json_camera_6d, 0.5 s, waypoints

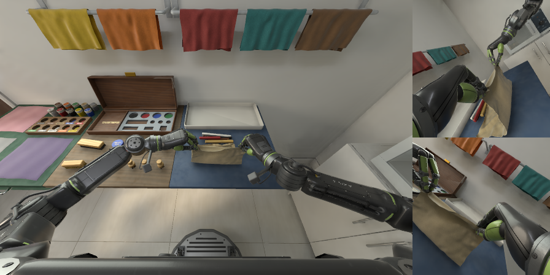R 150 38 579, -25 14 96, -24 -97 8, 0, tips 14 40 125, 20 50 125, 4 46 125, -12 47 121, -28 49 109. L -49 43 583, 63 34 70, -71 60 35, 0, tips 12 -42 124, 21 -50 126, 3 -51 126, -13 -47 122, -27 -49 110. Base. Head 0 49. Camera 1405, 0 -66 -75
{"right": {"position": [0.150, 0.038, 0.579], "rotation": [-0.936, 0.214, -0.279, -0.244, -0.967, 0.078], "gripper": 0.000, "thumb": [0.014, 0.040, 0.125], "index": [0.020, 0.050, 0.125], "middle": [0.004, 0.046, 0.125], "ring": [-0.012, 0.047, 0.121], "little": [-0.028, 0.049, 0.109]}, "left": {"position": [-0.049, 0.043, 0.583], "rotation": [0.300, 0.722, -0.623, -0.714, 0.603, 0.355], "gripper": 0.000, "thumb": [0.012, -0.042, 0.124], "index": [0.021, -0.050, 0.126], "middle": [0.003, -0.051, 0.126], "ring": [-0.013, -0.047, 0.122], "little": [-0.027, -0.049, 0.110]}, "base": [0.000, 0.000, 0.000], "head": [0.002, 0.850]}

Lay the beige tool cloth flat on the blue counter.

{"right": {"position": [0.150, 0.155, 0.582], "rotation": [-0.936, 0.214, -0.279, -0.245, -0.966, 0.081], "gripper": 0.000, "thumb": [0.018, 0.062, 0.116], "index": [0.019, 0.037, 0.120], "middle": [0.005, 0.041, 0.122], "ring": [-0.012, 0.046, 0.121], "little": [-0.028, 0.050, 0.109]}, "left": {"position": [-0.050, 0.158, 0.582], "rotation": [0.299, 0.721, -0.624, -0.714, 0.603, 0.354], "gripper": 0.000, "thumb": [0.017, -0.064, 0.115], "index": [0.020, -0.038, 0.121], "middle": [0.004, -0.045, 0.123], "ring": [-0.013, -0.047, 0.122], "little": [-0.027, -0.049, 0.110]}, "base": [0.000, 0.000, 0.000], "head": [0.002, 0.850]}
